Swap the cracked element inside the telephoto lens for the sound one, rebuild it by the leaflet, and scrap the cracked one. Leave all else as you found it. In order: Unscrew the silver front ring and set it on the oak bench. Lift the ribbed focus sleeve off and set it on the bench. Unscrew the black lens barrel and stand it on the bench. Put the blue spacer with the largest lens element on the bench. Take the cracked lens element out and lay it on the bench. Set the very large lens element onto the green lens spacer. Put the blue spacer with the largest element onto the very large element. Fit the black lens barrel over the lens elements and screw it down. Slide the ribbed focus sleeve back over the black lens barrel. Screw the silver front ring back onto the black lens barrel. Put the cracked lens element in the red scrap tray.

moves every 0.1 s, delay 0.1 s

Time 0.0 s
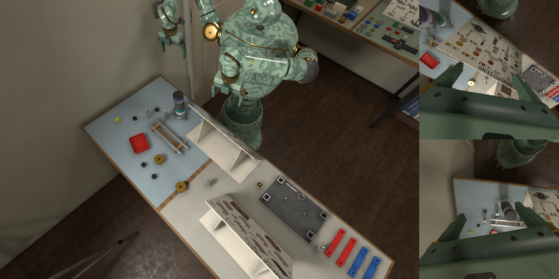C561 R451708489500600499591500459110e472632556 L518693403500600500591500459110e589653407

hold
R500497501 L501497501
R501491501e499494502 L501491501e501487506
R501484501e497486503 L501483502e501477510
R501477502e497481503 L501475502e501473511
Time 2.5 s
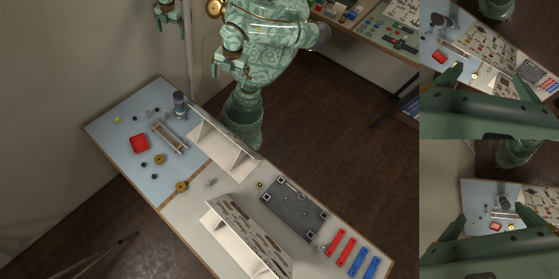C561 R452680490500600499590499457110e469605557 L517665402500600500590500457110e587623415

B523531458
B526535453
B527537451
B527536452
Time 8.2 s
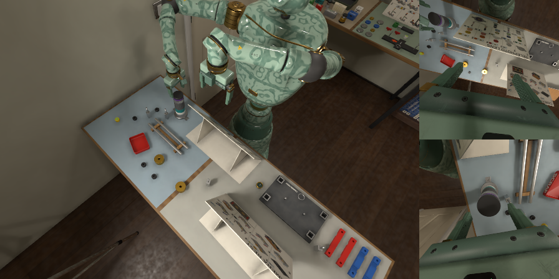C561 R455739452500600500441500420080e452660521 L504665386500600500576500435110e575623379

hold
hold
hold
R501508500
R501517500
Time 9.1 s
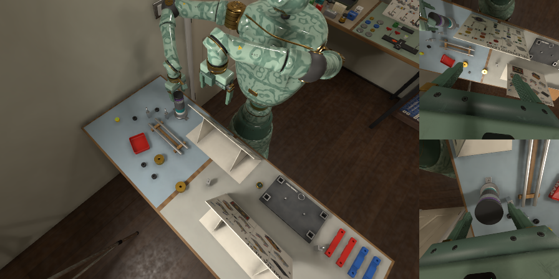C561 R455749452500600500441500419080e451664518 L504665386500600500576500435110e575623379

R501511500
R501503500
hold
R500499501500500500460
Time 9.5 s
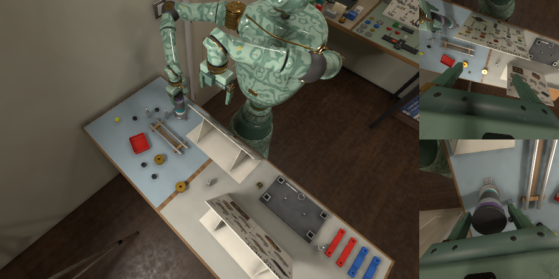C561 R455755452500600500441500419080e451667517 L504665386500600500576500435110e575623379

R500499500500500500460e500497498
R500499500500500500460e500497498
R501500501500500500490e500499499
R501500501500500500490
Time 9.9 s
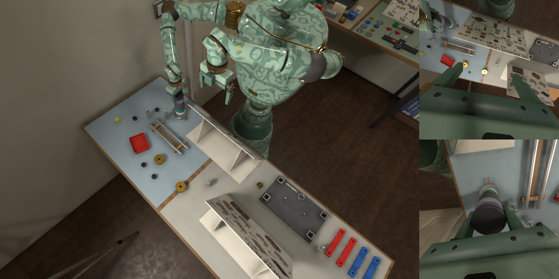C561 R455755452500600500441500419059e451666517 L504665386500600500576500435110e575623379

R501500501500500500490
hold
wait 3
R501500500500482500500
R501500500500464500500
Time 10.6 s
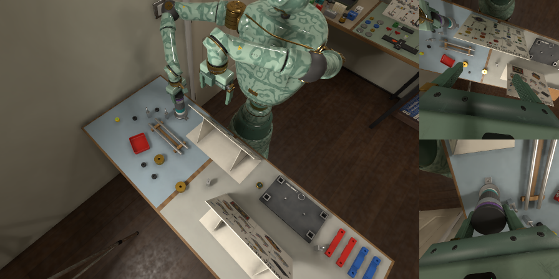C561 R455755452500600500443500418059e451666517 L504665386500600500576500435110e575623379

R501500501500452500500
R500500501499446500500
R500500501499443500500
R500500501499444500500
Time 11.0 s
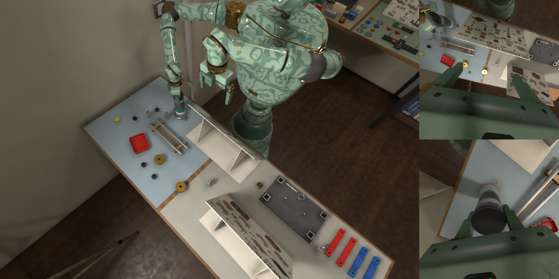C561 R455755451500600500512500401059e451667517 L504665386500600500576500435110e575623379

R500500501499444499500e500501502
R500500501499444499500
R501500501499445499500
R500500501499445499500
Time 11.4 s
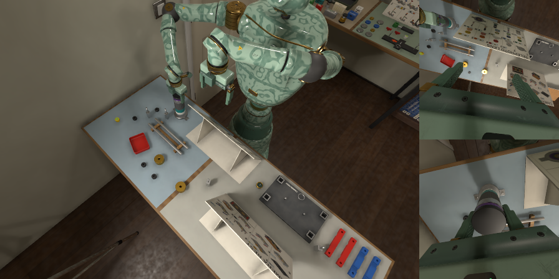C561 R455755451499600501582501442059e451668517 L504665386500600500576500435110e575623379

R500500501499444499500
R500500502499444498500e500499503
R500500502499444498500
R500500502499444498500
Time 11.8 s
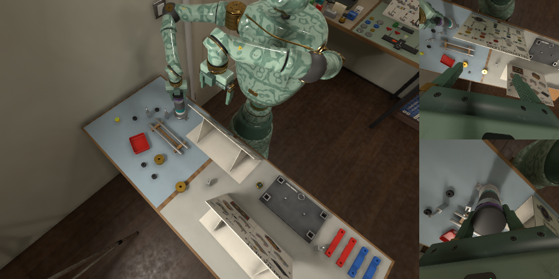C561 R455755451498600500598502522059e451669518 L504665386500600500576500435110e575623379

R500499502500445498500
R500499502500445499500
R500499502500444499500
R500499502500444499500
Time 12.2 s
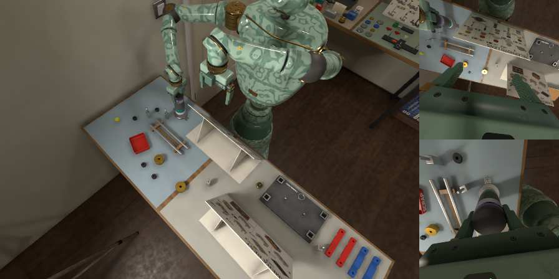C561 R455755451499600500549501587059e452671519 L504665386500600500576500435110e575623379

R500499502500445499500
R500499501500445499500e500500499
R499499501500444499500
R499499501500444500500
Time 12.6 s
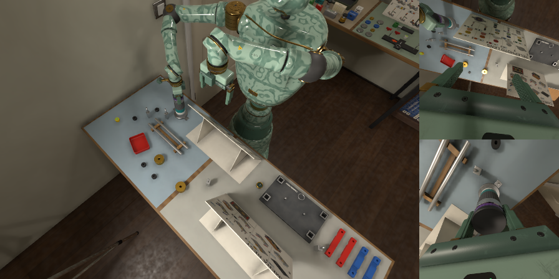C561 R455754451500600500469500595059e452672520 L504665386500600500576500435110e575623379

R499499501500444500500
R499499501499445500500
R500499501499445500500e500500501
R500499501499445499500
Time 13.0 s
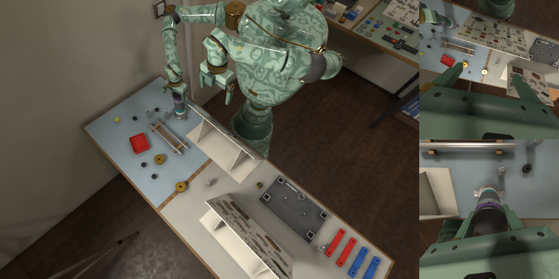C561 R455754452499600500409499541059e452673520 L504665386500600500576500435110e575623379

R500499501499449499500
R500499501499457499500
R500499501499475499500
R500499501500491499500
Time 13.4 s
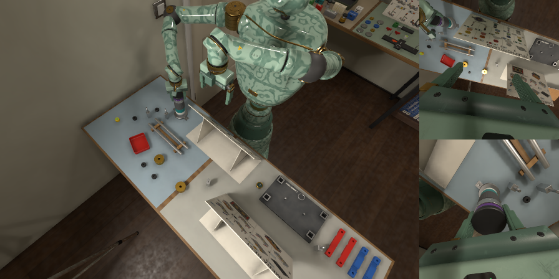C561 R455754452499600500403499474059e452674520 L504665386500600500576500435110e575623379

hold
hold
R500499501500501499511
hold
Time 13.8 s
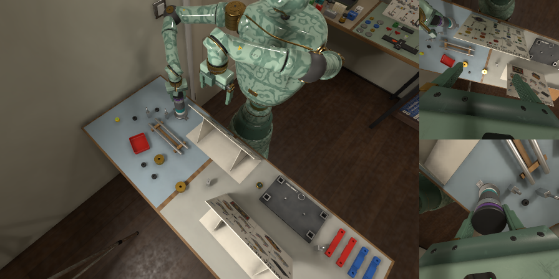C561 R455754452499600500404499470059e452674520 L504665386500600500576500435110e575623379

hold
hold
R500500500500504500500
R500500500500521500500
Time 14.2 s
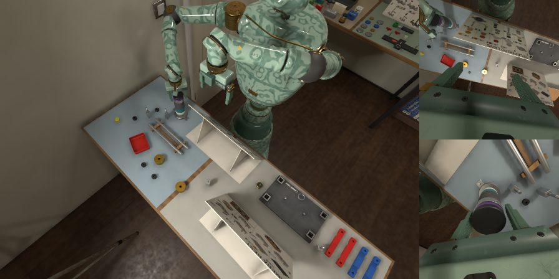C561 R455754452500600500404500472070e452674520 L504665386500600500576500435110e575623379

R501500500500540500500
R501499500501551500500e499495498
R500499500501554500500
R500499500501555500500
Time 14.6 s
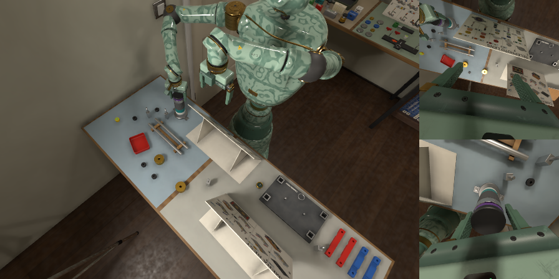C561 R455754452500600500405500531070e452673520 L504665386500600500576500435110e575623379

R501500500501555501500
R501500500501556501500
R501499500500556500500
R500499500500556500500e500496499
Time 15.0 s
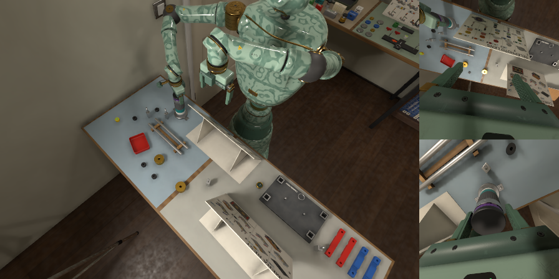C561 R455755452500600500459500591070e452672519 L504665386500600500576500435110e575623379

R500500501501555500500
R500500501501555500500
R501500500501556500500
R501499500501556500500e499495497
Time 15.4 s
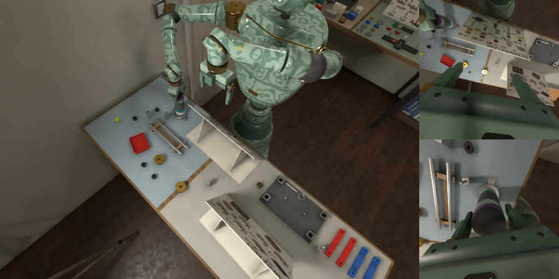C561 R455755452500600500540500592070e452671519 L504665386500600500576500435110e575623379

R501499500501555500500
R500499500501555500500
R500500500501556500500
R500500501501556501500
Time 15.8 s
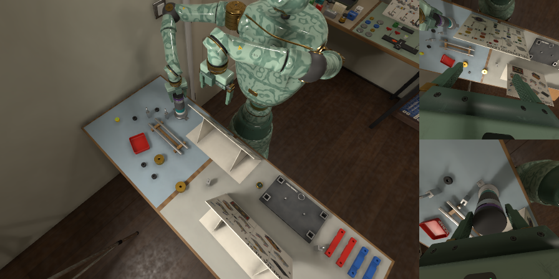C561 R455754452500600500595500533070e452670519 L504665386500600500576500435110e575623379

R501499501501556501500
R501499500501556500500e499494498
R500500500500555500500
R500500500500555500500
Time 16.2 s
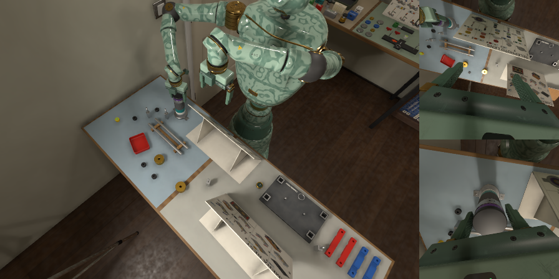C561 R455754452500600500587500452070e451668518 L504665386500600500576500435110e575623379

R501499500501556500500
R501499500501556500500
R500500500501556500500
R500500500500555500500
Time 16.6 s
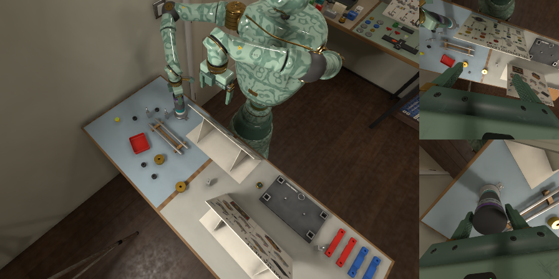C561 R455754452500600500523500403070e451667517 L504665386500600500576500435110e575623379

R501499500500555500500e500496498
R501499501501553500500
R501500501501548500500
R501500500500530500500
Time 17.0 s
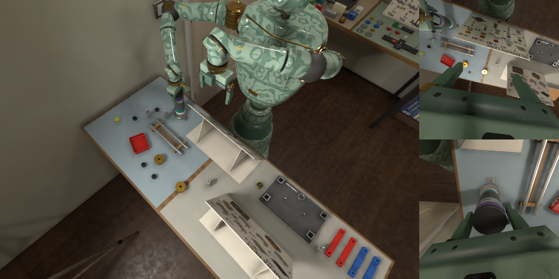C561 R455754452500600500446500416070e451666517 L504665386500600500576500435110e575623379

hold
hold
R500499500500500500460
R500499500500500500460
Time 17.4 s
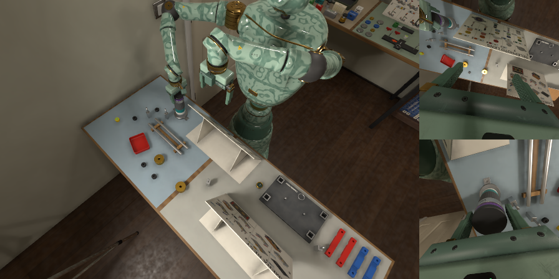C561 R455754452500600500432500426069e451666517 L504665386500600500576500435110e575623379

R501500501500500500460
R501500501500500500490
R501500501500498500490
R501500501500487500490
R501500501500474500500
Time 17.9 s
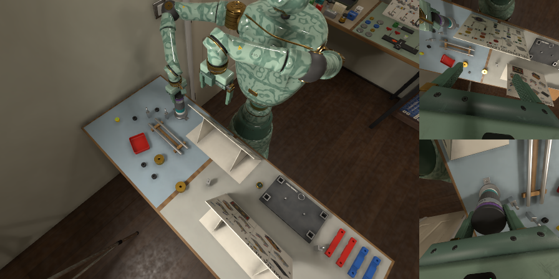C561 R455754452500600500433500426059e451666517 L504665386500600500576500435110e575623379

R501500501500460500500
R501500501499450500500e500500500
R501500501499445500500
R501500501499445500500
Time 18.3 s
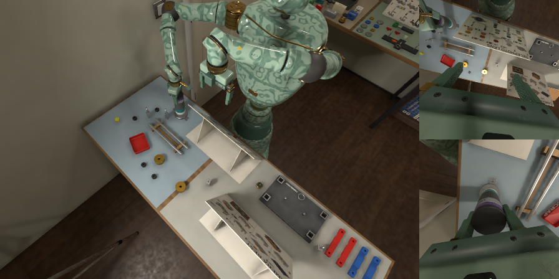C561 R455754452500600500481500402059e451666517 L504665386500600500576500435110e575623379

R501500501499445499500
R501500501498444499500
R501499501498444499500
R501500502498445499500
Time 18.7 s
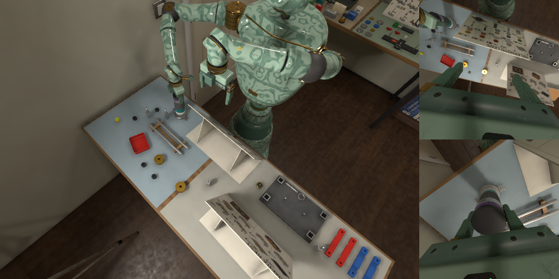C561 R455754451499600501559501419059e451668517 L504665386500600500576500435110e575623379

R501500502499445499500e500500502
R501499502499444499500
R500499502500444499500
R500499502500445499500
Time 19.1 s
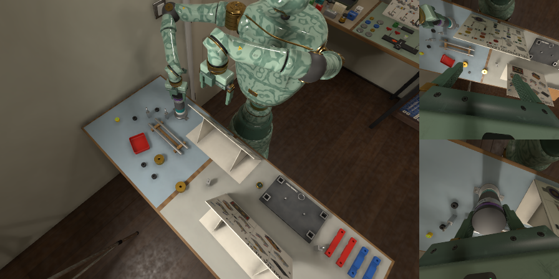C561 R455754451499600500599501488059e451669518 L504665386500600500576500435110e575623379

R500499502500445499500
R500499502500445499500
R500499502500445499500
R499499502500445499500e500499500
